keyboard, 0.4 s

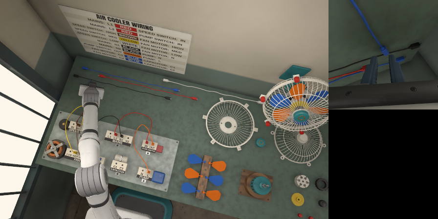R -369 1214 466, -24 75 61, -93 -35 7, 20. Base. Camera 1255, 0 96 27, 100 0 0

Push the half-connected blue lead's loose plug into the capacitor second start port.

> a1 i4 q11 l12
